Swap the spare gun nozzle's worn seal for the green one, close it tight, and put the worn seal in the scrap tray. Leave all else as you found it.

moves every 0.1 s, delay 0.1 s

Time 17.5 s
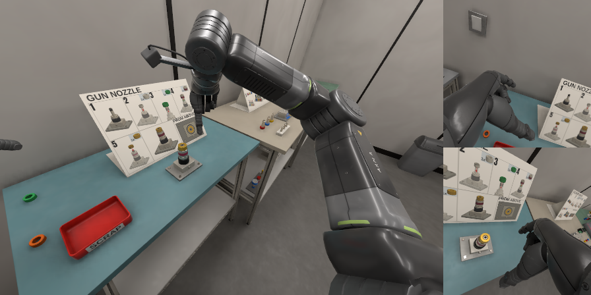C536 R487553352500600500483500599065t515492624i515601625m506544575r490540566l478539560e565533327 L411539297509559580598507484063t515508624i515403625m506456575r490460566l479461560e375537206

R471526515t500512500i500487500 L535528523494511500500t500490500i500510500
R470530516t500513500i500487500e476509505 L538530524494512500500t500489500i500505500e508504533
R475531513t500504500i500497500 L539531525494512500500t500495500i500504500e510504535
R483529508t500514500i500488500m500500498r500500498l500501498 L539532525494512500500t500496500e512505535
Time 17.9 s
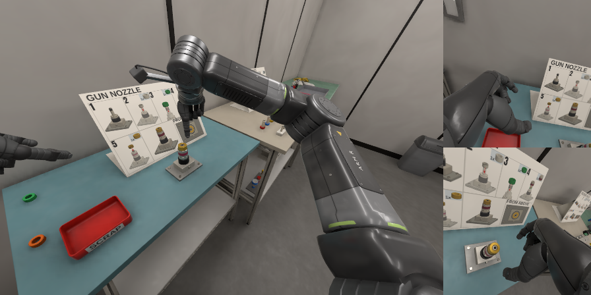C536 R476563357500600499483501599042t515507624i515584625m506544575r490540566l478539560e557537329 L424549305519565574595506470042t515494625i515417626m506456575r490460566l479461560e377539218

R492524503t500501500i500498500m500500499r500500499l500500499 L540532525494512500500t500497500e513508536
R497516501t500503500i500495500 L540531525494512500500t500501500
Rt500504499i500494499 L537530522494511500500t500493499i501509499m500500498r500499499l500500499
Rt501521497i502478496m500500498r500501498l501500498 L532526520495510500500t500499500i500500499m500500499r500499500
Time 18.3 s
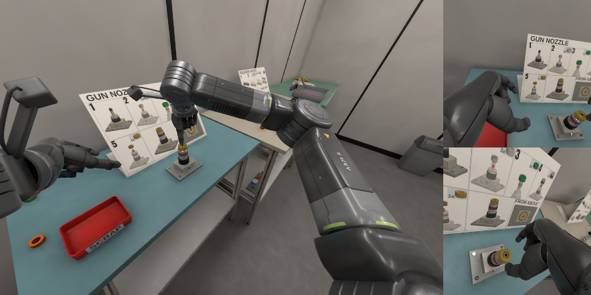C536 R471573359500600500483500599032t515514624i515578625m506544573r490540565l478539559e554540330 L440562314530570564589503455037t515490625i515419625m506456575r490460566l479461560e382541231

R500499499t500502500i500501500m500500501r500500501l501500500 L524519515496508500500t500494500i500505500
Rr500500501 L516512510498505500500t500501500i500495500m500500501
L508505504
L503502501500501500500i500496500
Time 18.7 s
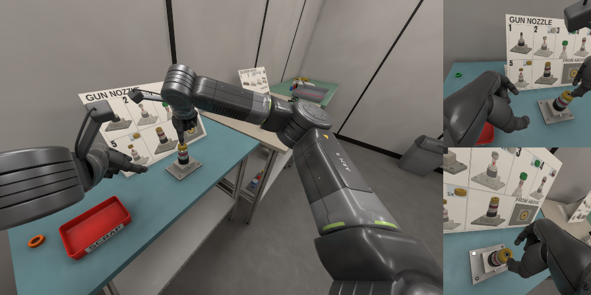C536 R471574359500600500483500599022t515521624i516573625m506544574r490540565l479539559e554541330 L450571321537574556584500446031t515486624i515423625m506456574r490459566l478461559e386545240

hold
hold
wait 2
L500498498
L500497498
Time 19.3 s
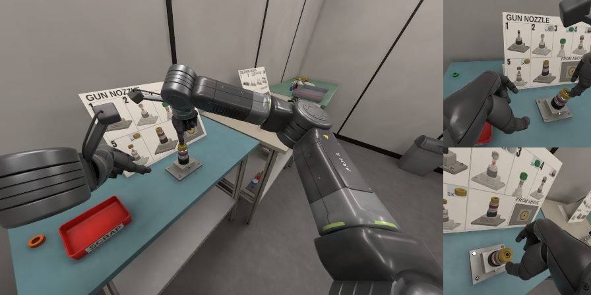C536 R471574359500600500483500599029t515517624i515577625m506544574r490540566l479539559e554541330 L451572321537574556583500445035t515488624i515419625m506456574r490459566l478461559e387545241

L500497498
hold
hold
R500502498t500502500i500498500
R500505498t500506500i500496500m500500499
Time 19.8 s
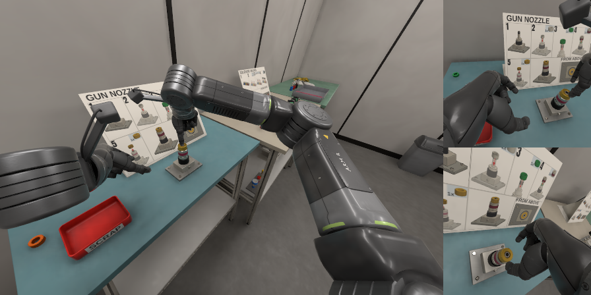C536 R471574359500600500483500599029t515517624i515577625m506544574r490540566l479539559e554541330 L451571321537574556583500445035t515488624i515419625m506456574r490459566l478461559e387545241

R500509498t500501500i500499500m500499500
R501510498t500506499i500495499m500500499
R501511498t500498500i500501500m500500501
R501511498
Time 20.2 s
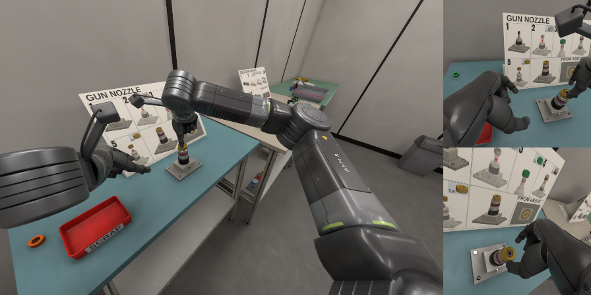C536 R471577359500600500483500599024t515520624i515575625m506543574r490540566l479539559e554542330 L451571321537574556583500445035t515488624i515419625m506456574r490459566l478461559e387545241

R500509499i500502501
R500507499t500502500i500498500
R500504499t500505500i500496500
R500503499i500495500
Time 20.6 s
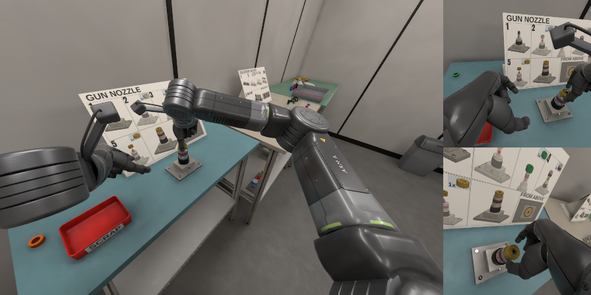C536 R471581359500600500483500599025t515519624i515575625m506544575r490540566l479539559e554545331 L451571321537574556583500445035t515488624i515419625m506456574r490459566l478461559e387545241

R500501499500499500500t500504500i500496500
R500500499500498500500t500504500i500496500
R501499499500497500500t500499500i500496500
R501499499500497500500i500496500
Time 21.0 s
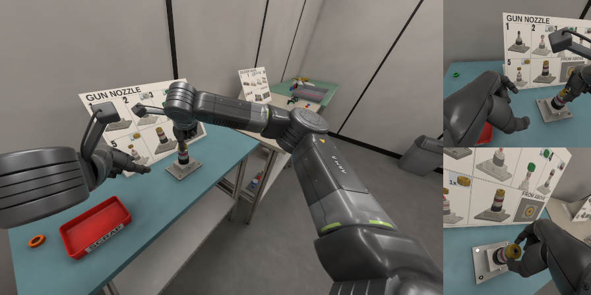C536 R471582359500600500482500598018t515524624i516570625m506543575r490540566l479539559e555545331 L451571321537574556583500445035t515488624i515419625m506456574r490459566l478461559e387545241

R501499499500497500500i500496500
R500499499500494500500i500495500
R500499498500475500500t500505499i500495499m500500499
R500499498500455500500t501516496i502486495m500500497r500501498l500501498e529509498
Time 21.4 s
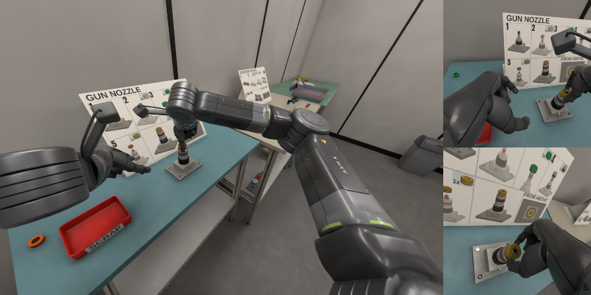C536 R471582359500600500477500597018t515523624i516567626m506543575r490540566l479539559e556546331 L451571321537574556583500445035t515488624i515419625m506456574r490459566l478461559e387545241

R501499499500444500500t502526493i504476491r500500497l501500497
R501498499500443500500t502526491i505473489m500500497
R500498498500444501500t501525492m500500497r500500497l501500497
R500498498500445501500i501472489m500500497r500500497
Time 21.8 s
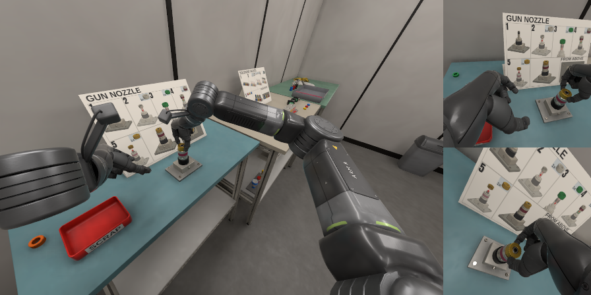C536 R471583359501600500424501565013t515527624i519567625m506544572r490540563l479539557e566550330 L450572321537574556583500445035t515488624i515419625m506456574r490459566l478461559e386545241

R500498497500445501500t507523492i495472488m500500497l500500498
R500498497500443501500t511522492m500500497r500500497l500500498
R501498499500442500500t512523492i497473489m500500497l500500498e461505505
R501498500500440500500i505474490m500500497r500501497l500501498 Le501497500
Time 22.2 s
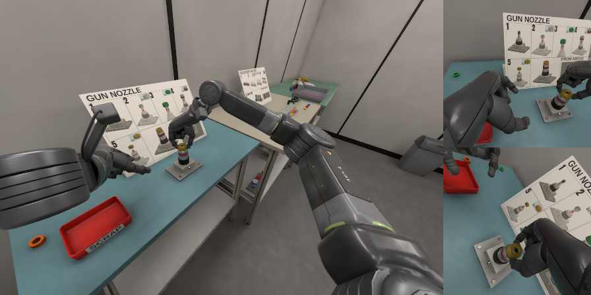C536 R471582359500600500400500497013t513527624i515566625m506544568r490540560l479539554e562556331 L451572321537574556583500445035t515488624i515419625m506456574r490459566l478461559e387545241

R501498498499445500500t503524492m500500497l500501498
R501497497499464500500
R502498497t499523492i505472489m500501498r500501499l500501499
R503498497500497500500
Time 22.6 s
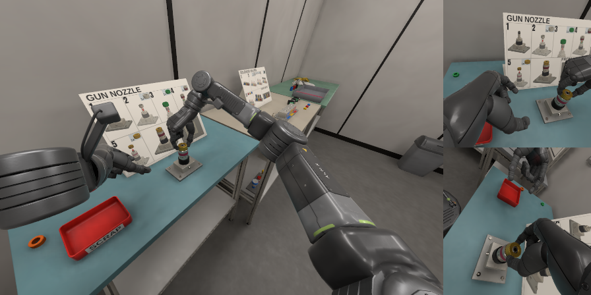C536 R471582359500600500424500435013t519528624i515567625m506544564r490541557l479540552e545554331 L451572321537574556583500445035t515488624i515419625m506456574r490459566l478461559e387544240

R503498498
Rr499501499l500501499
R501499499500500500500
hold
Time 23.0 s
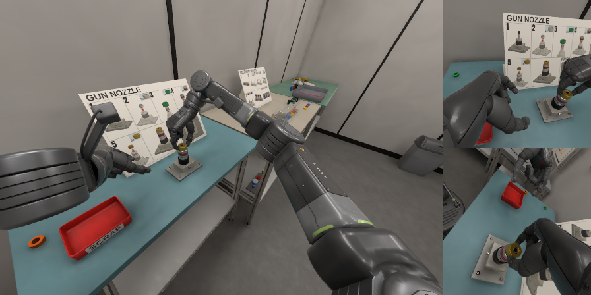C536 R471582359499600500426499432013t517528624i515567625m506545563r490542556l478542551e544554331 L451571321537574556583500445035t515488624i515419625m506456574r490459566l478461559e387544240

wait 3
R501499499500500500500
Rt500524492r500501500
hold
hold
R501498498500501499500t500515496i503482495
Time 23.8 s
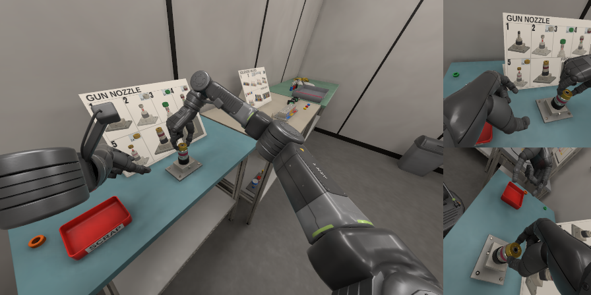C536 R471582359499600500426499432013t517528624i515567625m506545563r490543556l478542551e544554331 L451571321537574556583500445035t515488624i515419625m506456574r490459566l478461559e387544240

R502498498500503499500t500503499i500497499
R502498498500503499500t501499500i500501500
R502498499500507500500t501499500i500501500
R501498499500525500500t501498500i500501500
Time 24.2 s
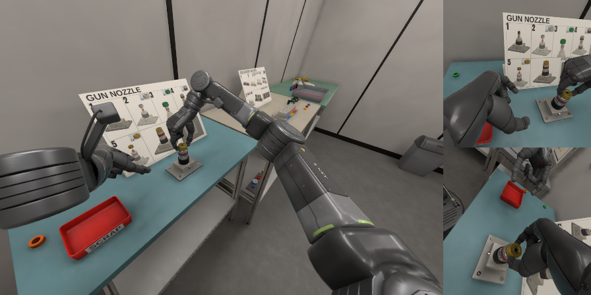C536 R471582359500600500425500434015t516527624i514569625m506545563r490543556l478542551e545554331 L451572321537574556583500445035t515488624i515419625m506456574r490459566l478461559e387544240

R501498499500545500500t501497500i501501500
R501498499500556500500t500495500i500504500m500499503r500498502l500499502e552500497
R500499498500558501500t499496500i500504499m500499507r500499503l500499503
R499499498501557501500m500498507r500498507l501498506
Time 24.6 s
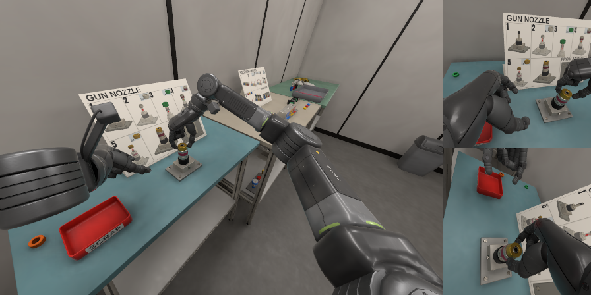C536 R471582359501600500403501477020t517524624i515572626m506544564r490542556l478542551e558556331 L451571321537574556583500445035t515488624i515419625m506456574r490459566l478461559e387544240

R499498498501556501500i500501500m500500506l501499503
R499498498500554501500t499499501i500499501m500500505r500499503
R499498498500555501500r500500502l500500502e492493501
R499499499500555500500i500499500r500500502
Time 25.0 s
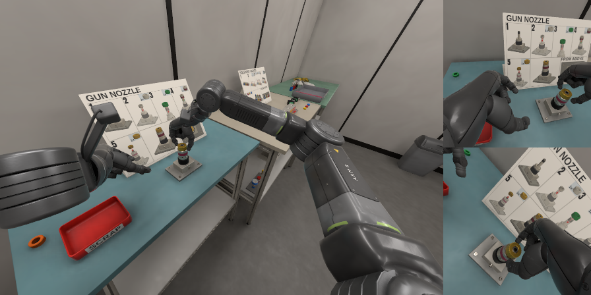C536 R471582359501600500413500549023t516521624i515574625m506543572r490540563l478540556e567551330 L450572321537574556583500445035t515488624i515419625m506456574r490459566l478461559e387544240

R499499499500559500500
R499498499500561500500t499504500i500494500r500500502l501499503e457483502
R499498498500563500500t500506500
R500498499501555499500i500494500e452481497
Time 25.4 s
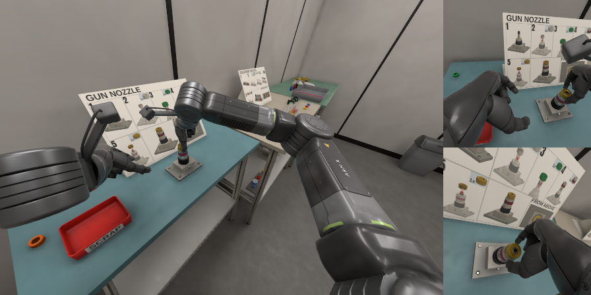C536 R471582359499600499471501596022t515521625i515573626m506543574r490540565l478540558e557548331 L451571321537574556583500445035t515488624i515419625m506456574r490459566l478461559e387544240

R500499498501534499500t500505500i500493500e468483496
Rt500500499i500493500
R501499499499501499500t500503499i500497499
R501499499499491499500t501508498i501492497m500500499r500500499l500500499
